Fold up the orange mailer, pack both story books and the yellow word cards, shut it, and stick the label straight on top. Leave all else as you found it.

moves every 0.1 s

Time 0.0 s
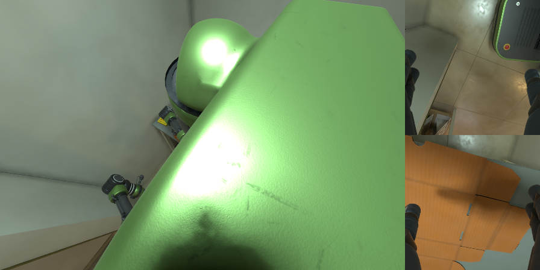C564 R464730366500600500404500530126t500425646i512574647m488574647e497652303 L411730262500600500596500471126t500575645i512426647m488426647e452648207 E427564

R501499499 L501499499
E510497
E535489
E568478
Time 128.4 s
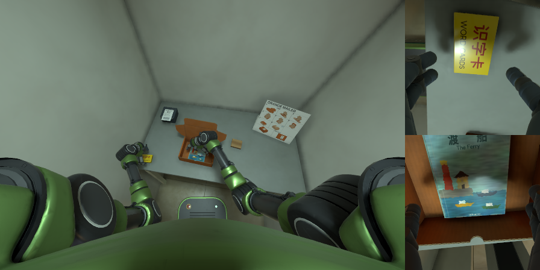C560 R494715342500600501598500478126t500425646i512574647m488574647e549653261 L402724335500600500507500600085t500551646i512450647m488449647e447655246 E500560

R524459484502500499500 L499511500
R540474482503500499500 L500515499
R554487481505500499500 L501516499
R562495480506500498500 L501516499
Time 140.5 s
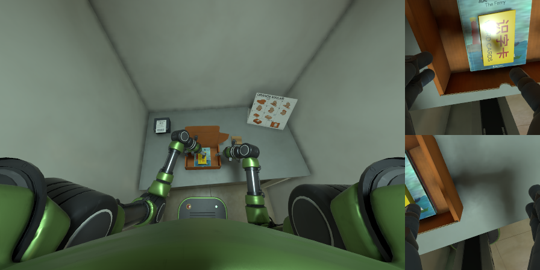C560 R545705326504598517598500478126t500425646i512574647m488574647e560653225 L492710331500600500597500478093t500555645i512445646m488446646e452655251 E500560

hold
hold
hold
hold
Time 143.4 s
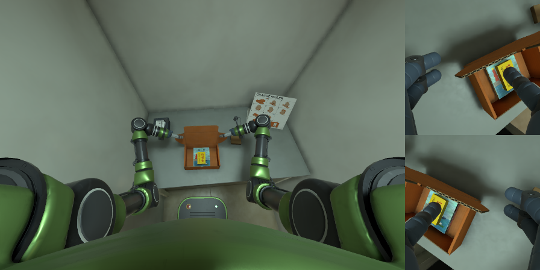C560 R542688359452582530581528551077t500452646i512546646m488546646e563652267 L460687356545583534584473454076t500547645i512454646m488454646e442653262 E500560

R499499499
R498499499 L500501499
hold
hold
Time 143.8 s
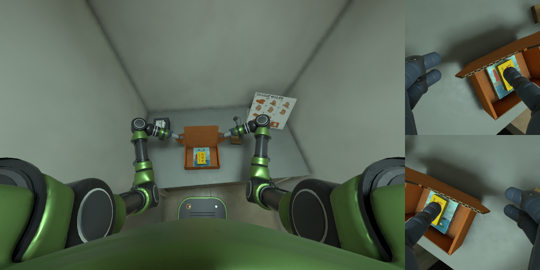C560 R542687359452582530581528551077t500452646i512546646m488546646e563652267 L460688356545583534584473454076t500547645i512454646m488454646e442653262 E500560

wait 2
R496500499 L503499499
R478499499 L521499501
R460499498500503500500 L539499501500497500500
R462499494497517499500 L539500497497483500500
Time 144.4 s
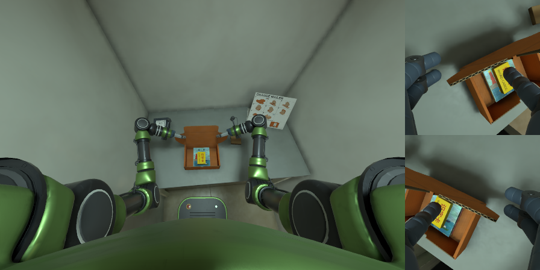C560 R535688359452583531581528551077t500452646i512546646m488546646e562652265 L466688357545583534585473454076t500547645i512454646m488454646e444653261 E500560

R476499489494532499500 L526499491494467500500
R488497484491540502500 L513497485491460497500
R492495482489539508500 L509495482490461491500
R490494483490533516500m500497501 L510494483491467483500
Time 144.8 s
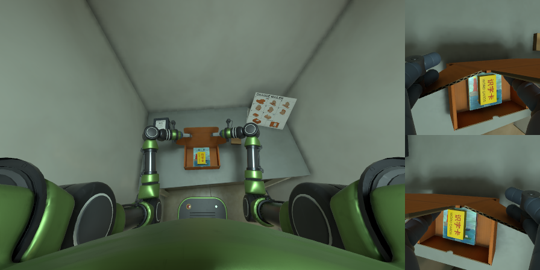C560 R529687355466586539594533511078t500453646i512546646m488549646e558655250 L473687354532586541594468495077t500547645i512454646m488451646e447655246 E500560

R488493485492526523500 L513493486494474476500m500504501
R486493486498515529500m500495501 L515493487499485471500
R485493487503506532500m500493501 L516493488505494469500m500507501
R484494489507498529500t500503500i500497501m500496501 L517494491509502472500m500509500
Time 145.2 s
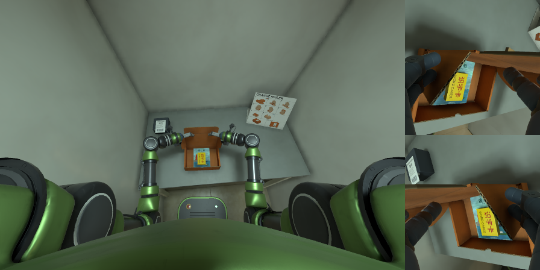C560 R523685350449575543579560489079t500453646i512547646m488551647e557655239 L479685349548575546579440515079t500547645i512454646m488449646e449655235 E500560

R487495493508494522500t500508499i500494500m500494500 L514495494510505478500m500510500
R500497496506496514500t500506500i500495500m500495500 L500497496507504486500
R515498497t500497500i500499500 L485498496m500509500
R525498499503498505500 L474497497502502496500
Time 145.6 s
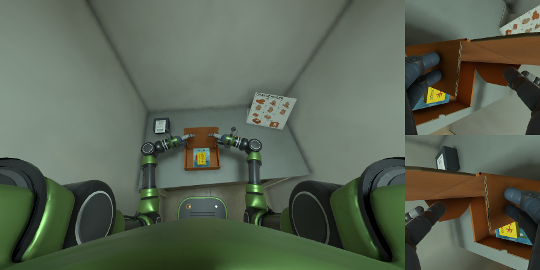C560 R522683349434560545566575497071t500458645i512545646m488548647e557655238 L480684347563560549566425507076t500547645i512453646m488454646e449654234 E500560

R529496502504494503500i500501500 L470495500504505497500
R526490505505489500500t500498500m500497500 L473490503505511500500
R521484508505487497500i500501500 L479484506505513503500m500502501
R515477509502496499500m500499500 L485477508502505501500m500498500
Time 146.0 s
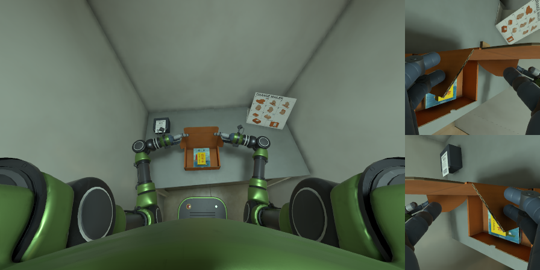C560 R531680350428557541565576508076t500453646i512546646m488546647e559655246 L471680348569557545565424496074t500547645i512454646m488459646e448655242 E500560

R510472510498508505500 L490472509498492495500m500496500
R506463510494519511500m500501500 L493463510494481489500m500495500
R504455512492526515500 L495455512493474484500
R498449517491529517500 L501449517492471482500
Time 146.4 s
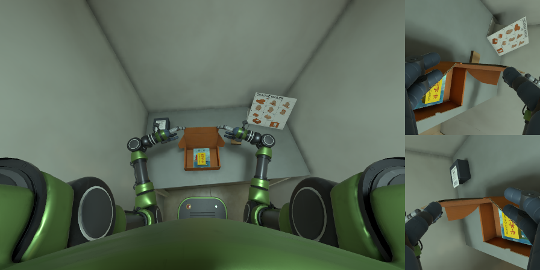C560 R534668354431553550557582493076t500453646i512546646m488546647e558655243 L468668352566553554557419511076t500547645i512454646m488455647e449655239 E500560

R489448521491530518500 L510448522492470482500
R475453523492527516500 L523453525493473484500
R464461521493522513500 L534462524495477486500
R457475514496514509500 L541476517497485491500
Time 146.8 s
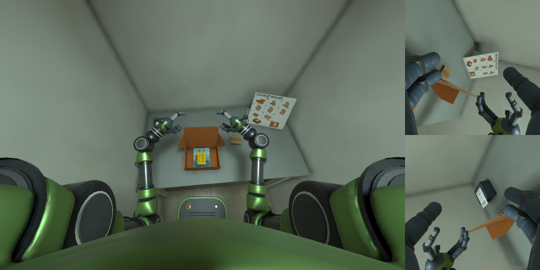C560 R527652363440547565535588468076t500453646i512546646m488546647e557655237 L474652362555547569533412534076t500547645i512454646m488454647e449654233 E500560

R458489507 L541489509
R471501497 L529500499
R485507489501501500500 L515506490
R496508479 L506509480
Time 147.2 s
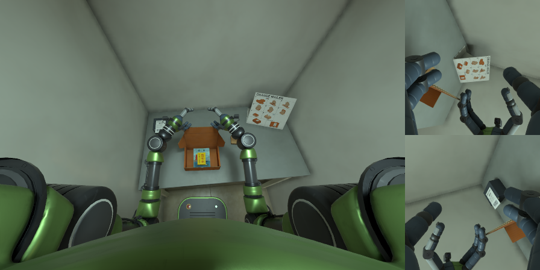C560 R516650364443545568529589465076t500453646i512546646m488546647e558655234 L485650363552546572527411537076t500547645i512454646m488454647e447654231 E500560

R500508472 L502508472
R501510471 L502510470
R500515474i500502500 L502515473i500498500
R500524480i500504500m500504500 L502524480i500495500m500494499
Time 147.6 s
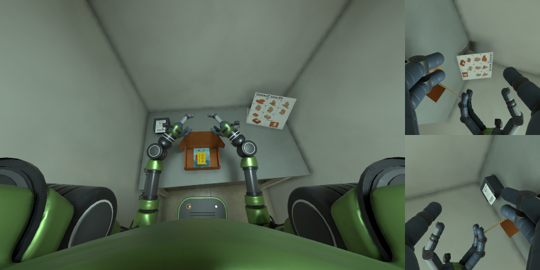C560 R517652355443545569529589466071t500453646i512541647m488541647e559653226 L485652355552546572527411537071t500547645i512459646m488459647e446652223 E500560

R499534486i500507500m500507500 L502534486
R498545491i500511500m500510500 L503545491i500489500m500488499
R498547495i500512500m500510500 L502547495i500488500m500488500
R500544493i500508500m500507500 L501544493i500491500m500491500
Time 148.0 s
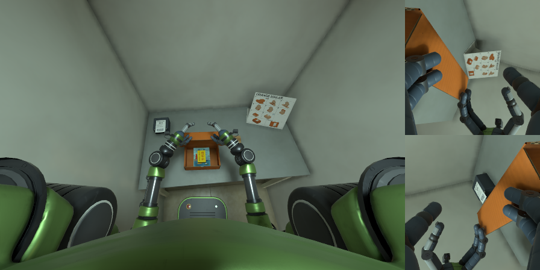C560 R516665350443546568529589465077t500453646i512547647m488546647e560652220 L486665349552546572528411537077t500547645i512453647m488454646e445651217 E500560

R501538490i500501500 L499538490i500499500
R506513490m500499500 L494513489m500499500
R513486491m500496500 L488486490m500504500
R524463492 L478464491m500505500
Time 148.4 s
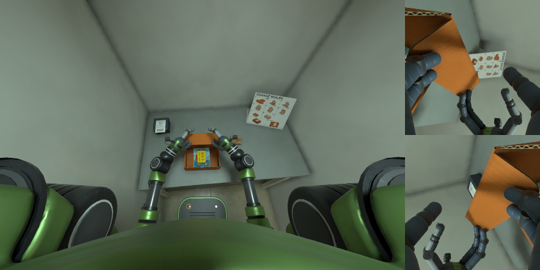C560 R518671347443545569529589465077t500453646i512546647m488549647e559651217 L484671346552546572527411537078t500547645i512454646m488449646e446650214 E500560

R532457492500498500500 L469457490500502500500
R536466492498488497500i500501500 L465466489498512502500i500499500m500503501
R536480491495477494500i500499500 L464480488496523505500i500501500
R537492491493469492500 L463492488493531508500
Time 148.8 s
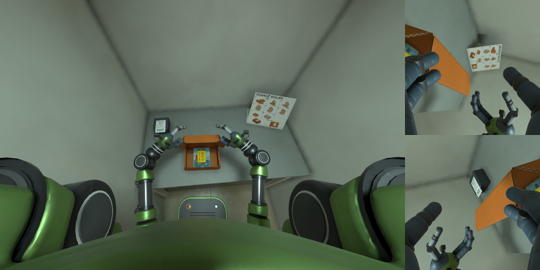C560 R530658344436547561535588468077t500453646i512548647m488547647e552652221 L473658342560547565533412534077t500547645i512452647m488454647e454650217 E500560

R533498492493471492500 L468498490492529508500
R522500495 L479500494
R510500496498491497500 L491500496497509503500
R502499496499497499500 L498499496499503501500
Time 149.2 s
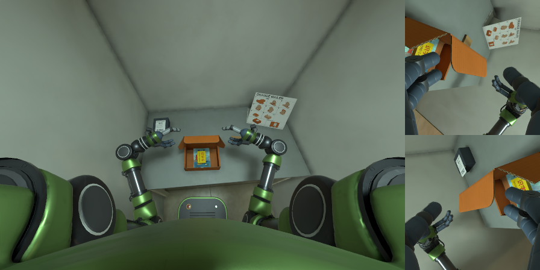C560 R538658340427555540549583474077t500453646i512547647m488547647e554654233 L465659338570556544547417530076t500547645i512453647m488454647e454654229 E500560

hold
L500499498
hold
hold
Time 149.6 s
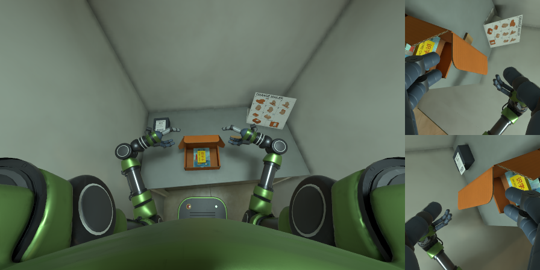C560 R538658340427556539549583474077t500453646i512547647m488547647e554655236 L465658338570556544548417530076t500547645i512453647m488454647e453654231 E500560

R500501502 L500500501
hold
hold
L500499499
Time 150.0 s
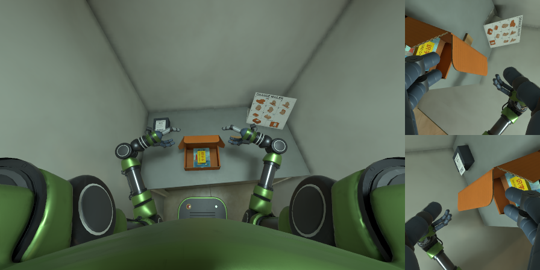C560 R538659341427556539549583474077t500453646i512547647m488547647e554655235 L465658338570556544548417530076t500547645i512453647m488454647e453654231 E500560

hold
hold
R498508501502495499500 L501508501502505501500
R496517504504489497500 L503517504504511503500
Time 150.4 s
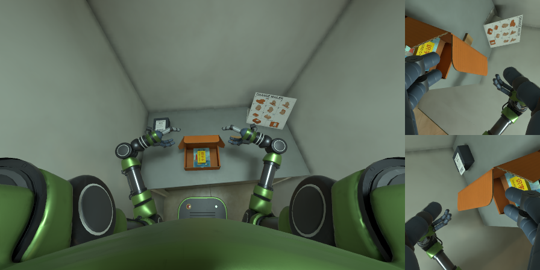C560 R538659341426556538550583475077t500453646i512547647m488547647e555655236 L465659339571556543548417528076t500547645i512453647m488454647e453654232 E500560

R494527507506482496500 L506528507506518504500
R493533509507477495500 L507534510506523506500
R491538510508474494500 L508538510507525506500m500499500
R491538510508474494500 L508538510507525507500
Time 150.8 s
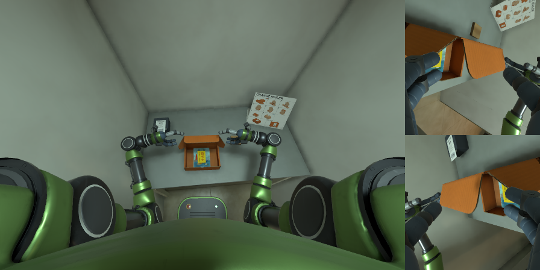C560 R535671344422557524558581495077t500453646i512547647m488547647e560655248 L468670341576558529558419509076t500547645i512453647m488454647e447655244 E500560

R492533508507477495500 L507534508507522506500
R493526505505482495500 L507526506505518505500
R488515501501489495500 L512515502501512505500
R482506497497495494500 L518506499497505505500
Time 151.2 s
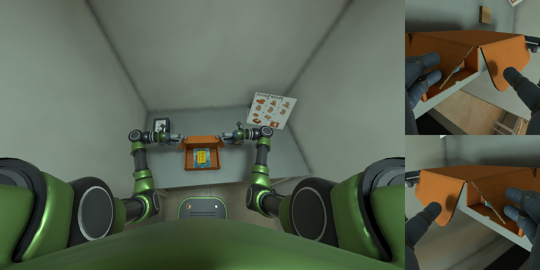C560 R532681345421561509562577515077t500453646i512547647m488547647e563653260 L471681343578561515563423490077t500547645i512453647m488454647e444654255 E500560

R478501495495499494500 L522501496495501506500
R478500493496501494500 L523500495495499505500m500501500
R484502490501501496500 L517502491500500504500
R491504485507500497500m500498500 L510505486506501503500
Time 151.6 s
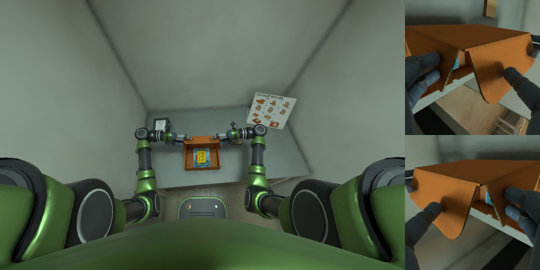C560 R525682344426567506567573512078t500453646i512547647m488548647e561654258 L478682342574567511568427493077t500547645i512453647m488452647e445654253 E500560

R497506481511499498500 L505506481511501503500
R498507480513498499500i500499500m500497500 L503507479513501503500m500503499
R499509480514498498500 L503509480514502503500i500501500
R499510481514498498500 L503510481514502503500
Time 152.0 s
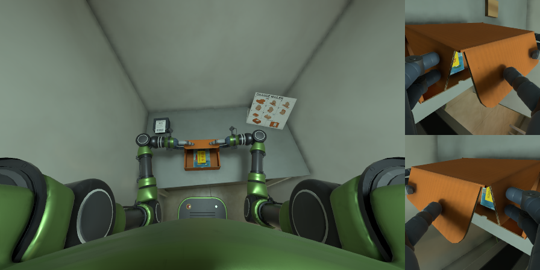C560 R524684338428567515569569524077t500453646i512547647m488547647e559655249 L479684336571568520571432481077t500547645i512453646m488453646e447655244 E500560

R499511481514498497500i500498500m500497500 L502511482514502504500m500502500
R498512481514498496500 L502511482513502505500
R498514481514498492500 L503514481513502509500
R497517481514498489500 L504517481513502512500i500502501m500501501
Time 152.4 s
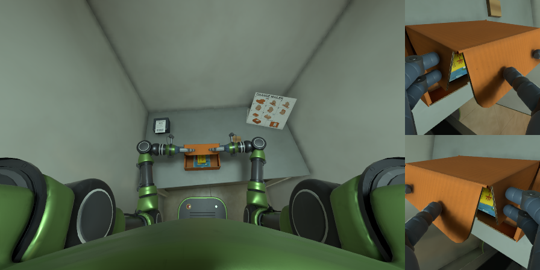C560 R524688331431568525572559537076t500453646i512547646m488546647e557655240 L480688330567568530574441469076t500547645i512453646m488454646e449655235 E500560

R496519480515498486500 L505519480514502515500
R496519480514498485500m500501500 L506519481513502516500
R496517484512499485500 L505517484511501515500
R496516488509501486500i500497501 L505515489508499514500i500503500m500499500
